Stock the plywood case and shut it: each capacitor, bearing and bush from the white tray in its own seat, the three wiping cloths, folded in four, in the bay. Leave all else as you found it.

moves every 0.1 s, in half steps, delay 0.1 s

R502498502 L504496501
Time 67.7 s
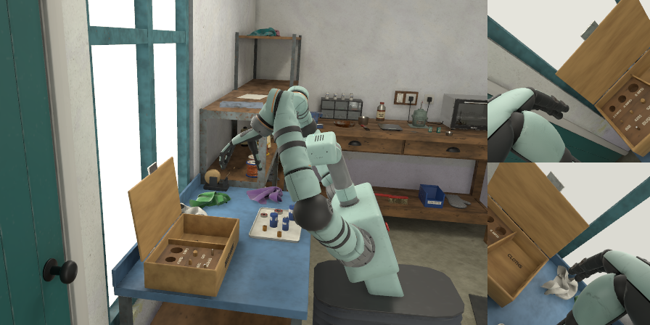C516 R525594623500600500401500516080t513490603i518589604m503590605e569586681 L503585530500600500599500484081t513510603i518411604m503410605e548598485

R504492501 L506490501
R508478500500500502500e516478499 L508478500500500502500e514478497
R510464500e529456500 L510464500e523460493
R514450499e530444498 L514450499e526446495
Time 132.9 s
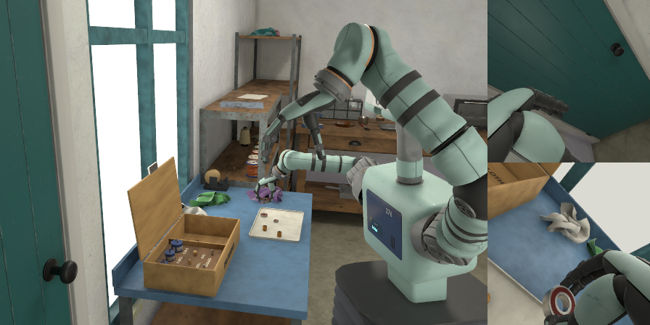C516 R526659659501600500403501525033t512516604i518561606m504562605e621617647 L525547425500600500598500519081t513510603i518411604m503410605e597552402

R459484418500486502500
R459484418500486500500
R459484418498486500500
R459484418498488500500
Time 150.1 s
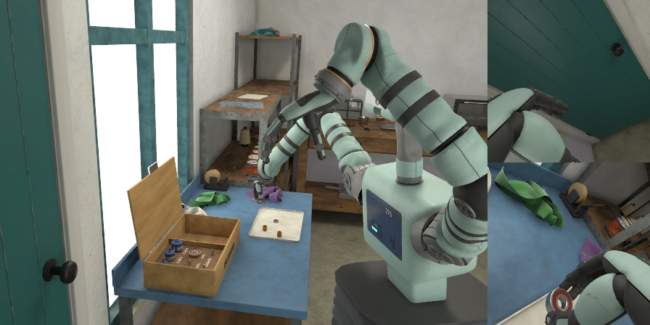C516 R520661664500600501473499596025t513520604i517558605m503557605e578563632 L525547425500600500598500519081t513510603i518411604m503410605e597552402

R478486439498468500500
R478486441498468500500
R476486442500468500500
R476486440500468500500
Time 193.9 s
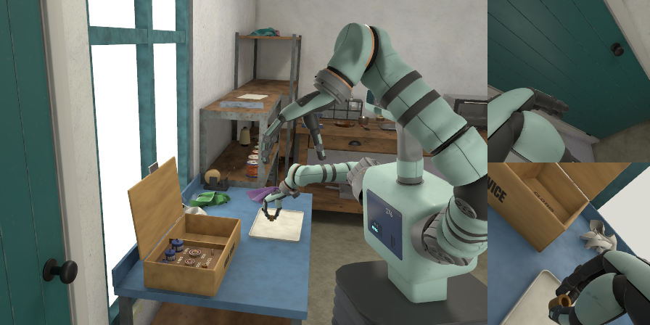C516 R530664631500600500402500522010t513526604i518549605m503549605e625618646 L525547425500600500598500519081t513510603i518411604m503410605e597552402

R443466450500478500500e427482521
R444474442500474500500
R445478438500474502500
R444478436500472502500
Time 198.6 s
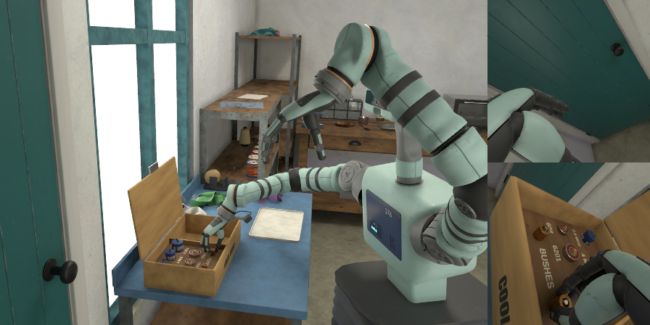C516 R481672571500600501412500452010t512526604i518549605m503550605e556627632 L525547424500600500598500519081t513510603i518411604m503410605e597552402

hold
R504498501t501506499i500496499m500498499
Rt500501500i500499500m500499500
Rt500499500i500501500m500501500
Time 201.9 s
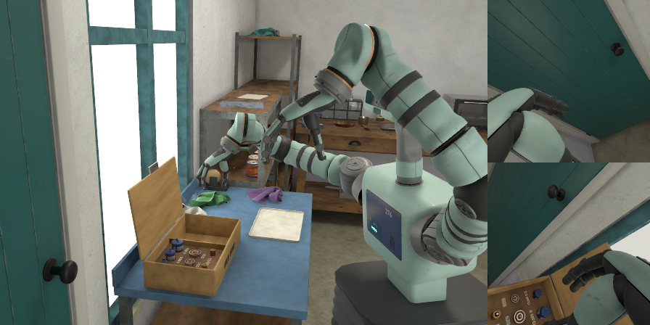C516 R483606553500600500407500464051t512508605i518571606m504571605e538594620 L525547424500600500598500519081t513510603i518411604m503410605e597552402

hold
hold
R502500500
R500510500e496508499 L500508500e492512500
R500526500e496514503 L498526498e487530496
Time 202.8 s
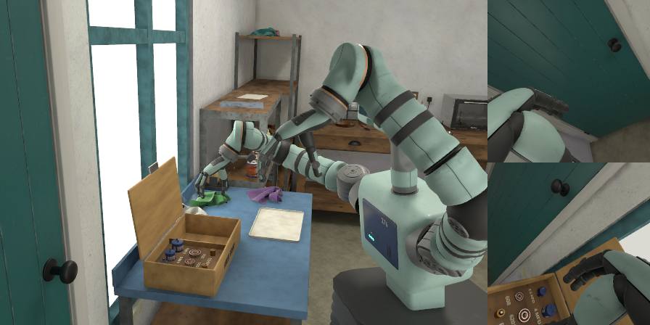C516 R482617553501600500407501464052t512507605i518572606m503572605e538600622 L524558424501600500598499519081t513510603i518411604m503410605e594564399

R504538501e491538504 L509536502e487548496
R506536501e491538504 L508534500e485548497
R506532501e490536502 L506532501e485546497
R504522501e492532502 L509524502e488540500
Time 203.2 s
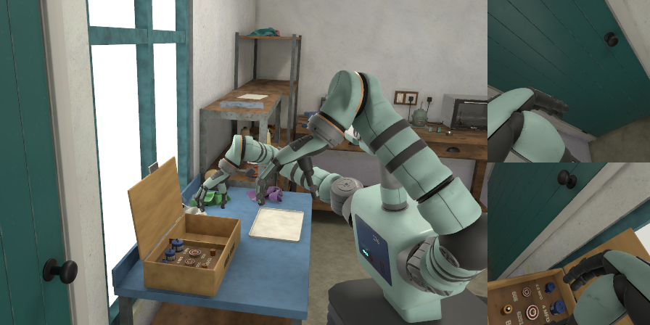C516 R482627553500600500407500464052t512507605i518572606m503572605e537608624 L524567424501600500598499519081t513510603i518411604m503410605e592575398

R506506501500500502500e494522499 L511508502500500502500e491526504
R508494500e496508499 L511496502e497510505
hold
R504496501 L506496501
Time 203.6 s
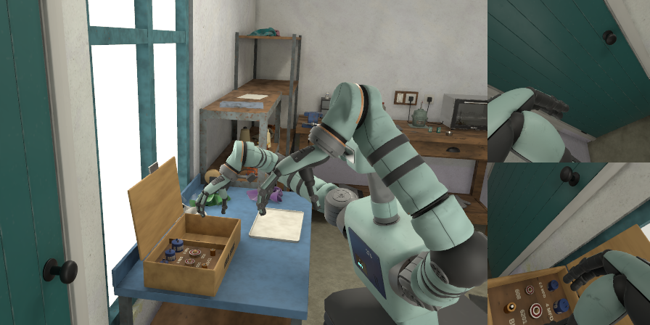C516 R483628553499600500407499464052t512507605i518572606m503572605e536610624 L525570424500600500598500519081t513510603i518411604m503410605e592578399

hold
hold
B500498499
B499491496
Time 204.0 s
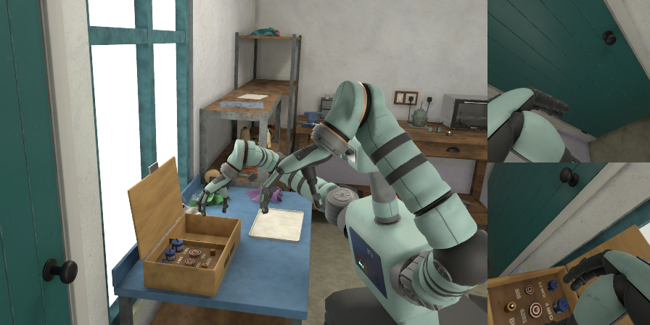C516 R483628553499600500407500464052t512507605i518572606m503572605e536611624 L526570424500600500598500519081t513510603i518411604m503410605e591578399

B497482492
B495473488
B494465484
B493458481
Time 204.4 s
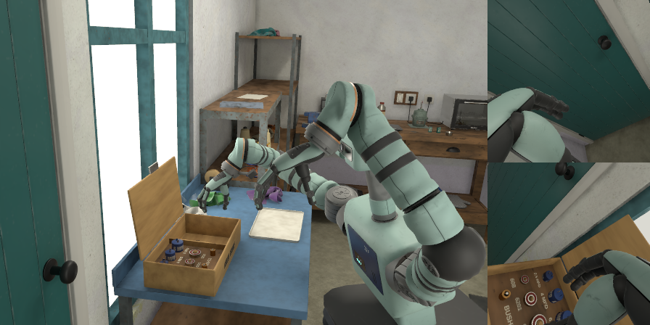C516 R484628566499600501406500467052t512507605i518572606m503572605e540611639 L523570436500600500599500516081t513510603i518411604m503410605e587578412

B492451478
B491445475
B490440473
B489436471
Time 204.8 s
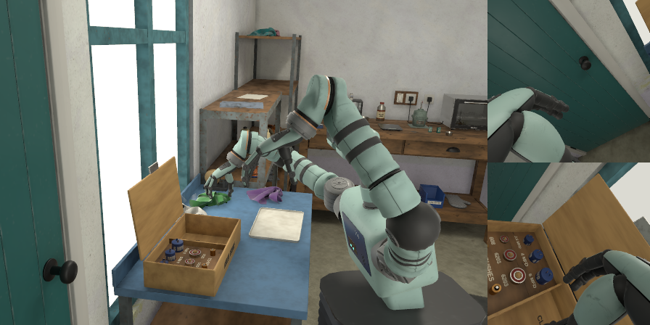C516 R487629598500600500404500474052t512507605i518572606m503572605e549611669 L517570466500600500600500509081t513510603i518411604m503410605e579578439

B488434469
B488433469
B488432469
B488433469
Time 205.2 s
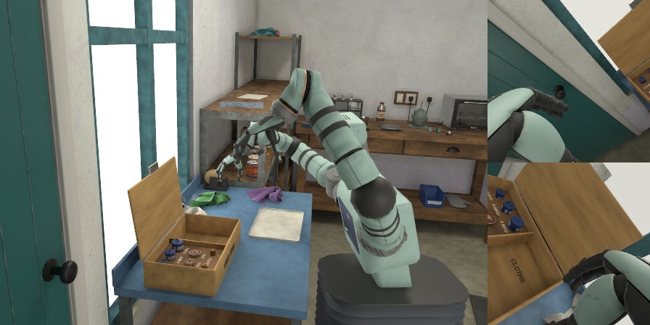C516 R495629641499600500402499483052t512507605i518572606m503572605e564611705 L513569507500600500600500500081t513510603i518411604m503410605e572578473

B489435470
B489438472
B490443474
B491448476
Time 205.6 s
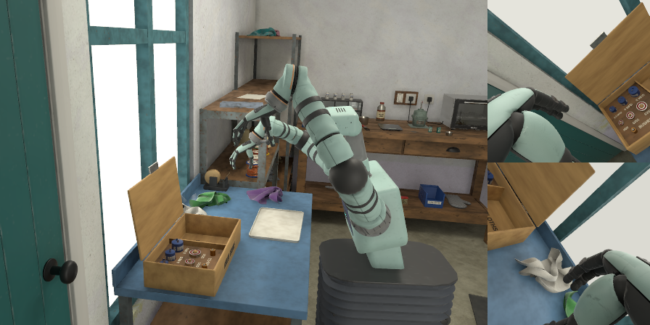C516 R507629682500600500400500492052t512507605i518572606m503572605e580611738 L512570546500600500600500491081t513510603i518411604m503410605e568578506

B492454479
B494462483
B495470486
B496478490
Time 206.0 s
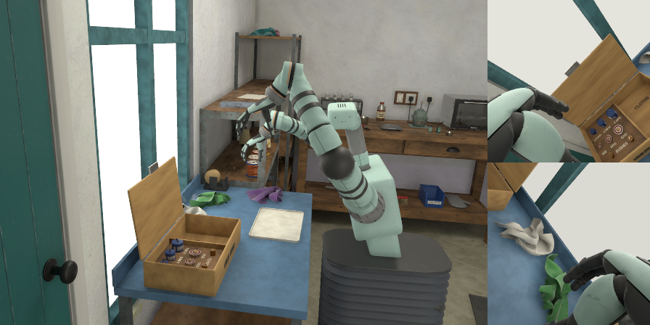C516 R517629708499600500400499498052t512507605i518572606m503572605e592611757 L514569572500600500599500485081t513510603i518411604m503410605e567578527

B498486494
hold
hold
hold
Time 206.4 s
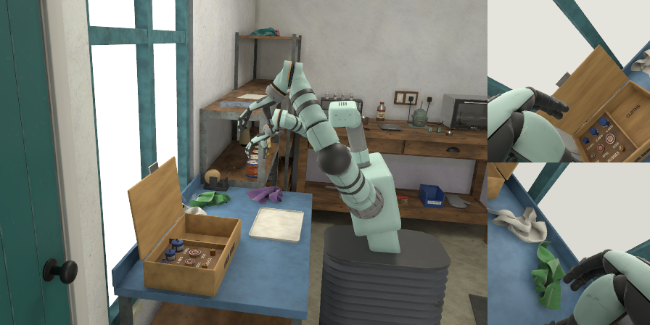C516 R520629714499600500400499499052t512507605i518572606m503572605e594611761 L515569579500600500599500483081t513510603i518411604m503410605e567578531

hold
hold
hold
hold
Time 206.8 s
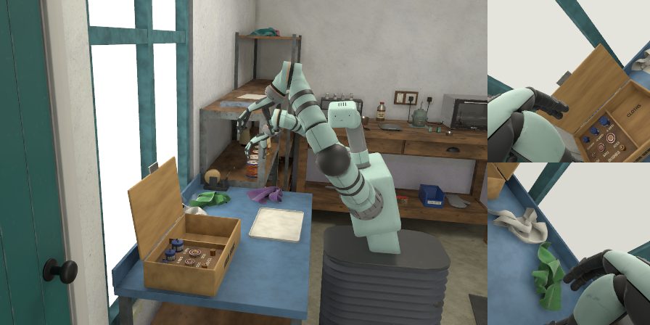C516 R519629714500600500400500499052t512507605i518572606m503572605e595611761 L514570578500600500599500483081t513510603i518411604m503410605e567578531

hold
R499498496i500501500
R491504484500496500500i500500499
R478510470500490500500i500499500m500499500
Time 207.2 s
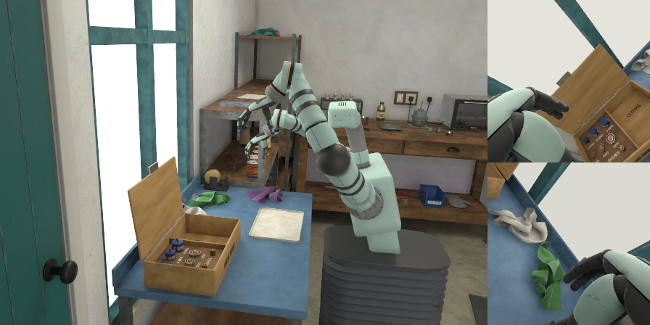C516 R519629713500600500400500499053t512507605i518572606m503572605e593611761 L514570578500600500599500483081t513510603i518411604m503410605e567578531

R462518452500486500500t501503500
R451524440500482500500t501501500
R449526437500482502500t501503500i500497500m500499500
R449528437500482502500t500500499i500499500
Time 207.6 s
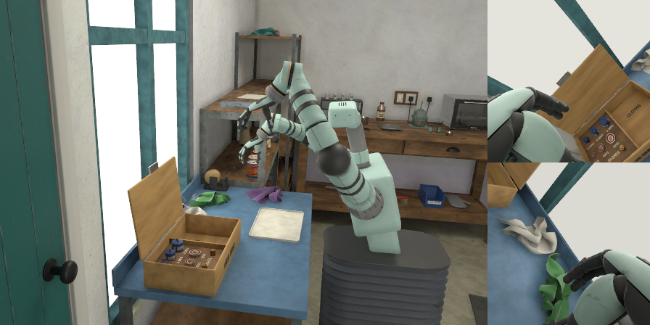C516 R510634702500600500401500487050t513508605i518571606m504571605e580616755 L514570578500600500599500483081t513510603i518411604m503410605e567578531

R451526436500480500500t500503500i500499500m500498500
R450526434498480500500t500501500m500499500
R448526435498482502500t500499500
R449528437500482502500t500499500
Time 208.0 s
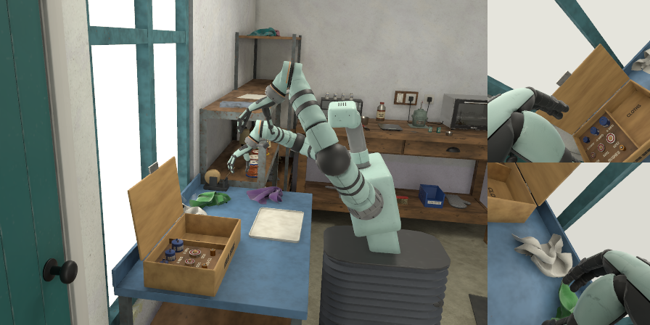C516 R498640688501600500404501473047t513510605i518570606m504570605e566622744 L514570578500600500599500483081t513510603i518411604m503410605e567578531

R449528437500480502500
R449526437498480502500
R449526439498482502500i500499500m500499500
R449526439500482502500i499500500
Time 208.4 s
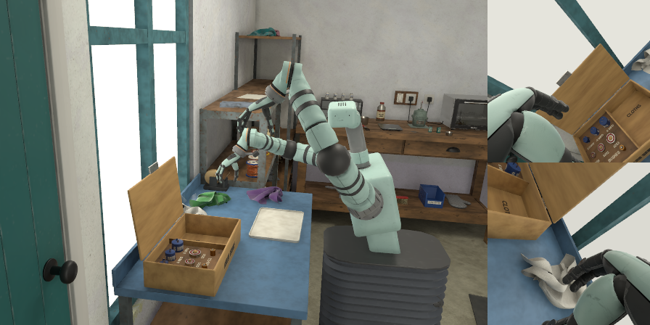C516 R486647674501600500409501459048t513509604i518570606m504570605e556627731 L514570578500600500599500483081t513510603i518411604m503410605e567578531

R449526439500482502500t500501500i500499500
R451530438498482502500
R454540444498484502500
R458548451500486502500
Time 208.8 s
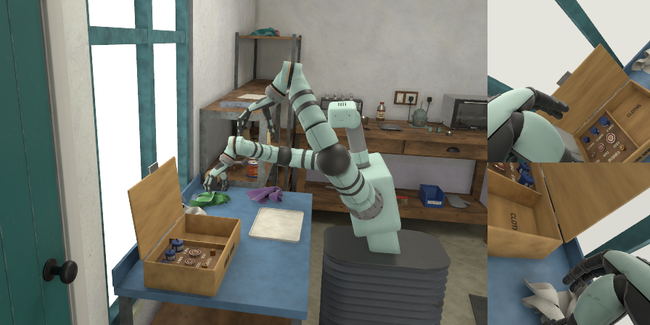C516 R475654660501600500415501447047t513510604i518569606m504569606e549631715 L514570578500600500599500483081t513510603i518411604m503410605e567578531

R466550460500488502500
R473546467498490502500
R479534478498492502500
R487522486
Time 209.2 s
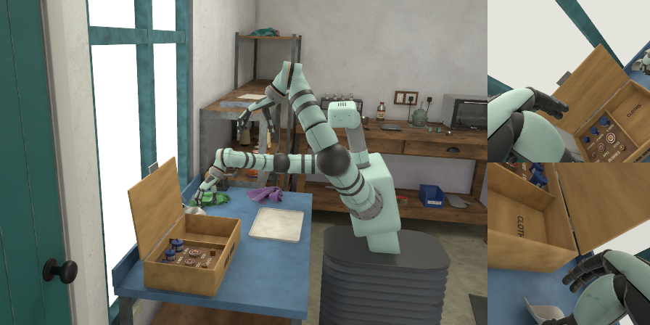C516 R468665651501600500420501440047t513510604i518569606m504569606e547634703 L514570578500600500599500483081t513510603i518411604m503410605e567578531

R495510495500498502500
R502500500
R504496501
hold
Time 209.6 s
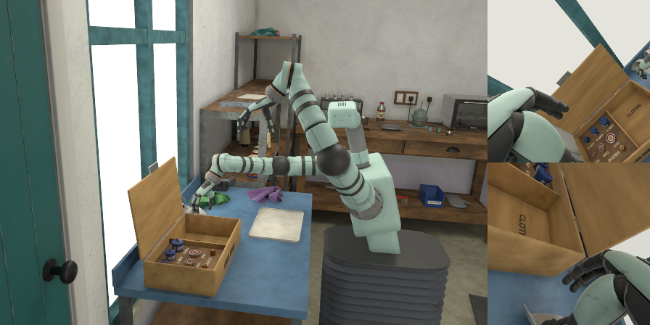C516 R466668650500600500421500439047t513510604i518569606m504569606e547635701 L514570578500600500599500483081t513510603i518411604m503410605e567578531

hold
hold
hold
R505494503
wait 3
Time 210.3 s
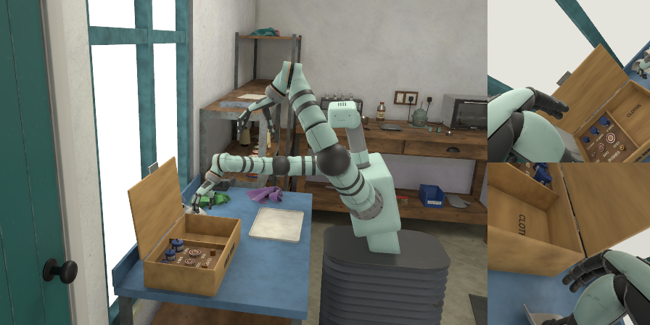C516 R466667650500600500421500439047t513510604i518569606m504569606e547635701 L514570578500600500599500483081t513510603i518411604m503410605e567578531

R505506503500504500500i500499500m500499500
R507516503498508500500t500502500i500498500m500498500
R507524505498512500500t500504500i500497500
R507530505500516500500t500502500i500498500m500498500
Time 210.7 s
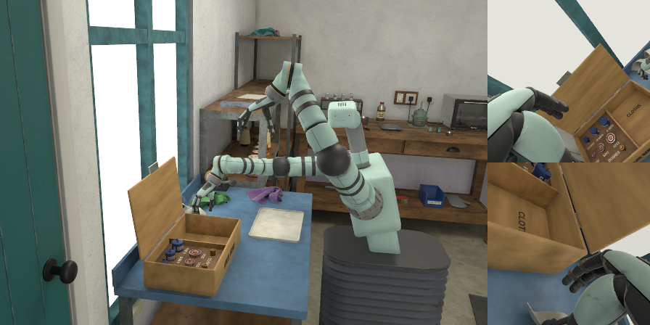C516 R466671650500600500418500443044t513511605i518567606m504568606e547637703 L514570578500600500599500483081t513510603i518411604m503410605e567578531

R507532505500514500500t500504500i500497500
R507532503500510500500t500501500i500499500
R505532503500508500500m500499500
R505532503t500499500
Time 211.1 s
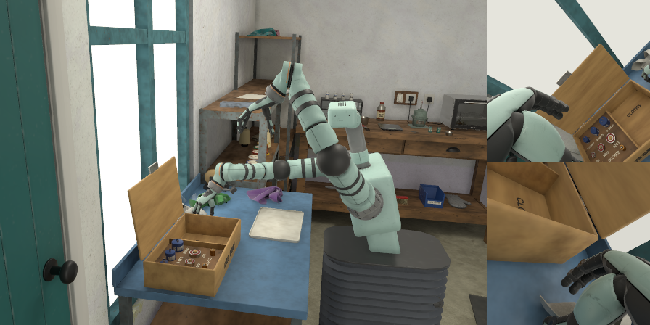C516 R467679651500600500413500451040t513514605i518566606m504566606e548641704 L514570578500600500599500483081t513510603i518411604m503410605e567578531

R504524501
R504512501500502502500
R504504501
hold
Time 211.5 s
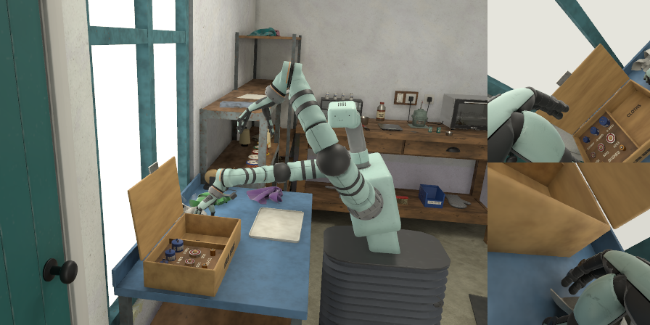C516 R467683651500600500412500452040t513513605i518566606m504566606e548644704 L514570578500600500599500483081t513510603i518411604m503410605e567578531

hold
Rt500503500i500496500m500497500
Rt500505500i500494500m500494500
hold
Rt500504500i500494500m500494500
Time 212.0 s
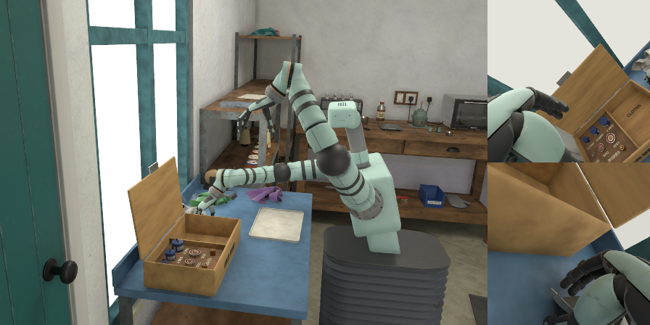C516 R467683651500600500412500452032t513516605i518561606m504561606e548644704 L514570578500600500599500483081t513510603i518411604m503410605e567578531

Rt500504500i500494500m500494500
Rt500504500i500494500m500494500
Rt500504500i500493500m500494500
Rt500505500i500493500m500494500
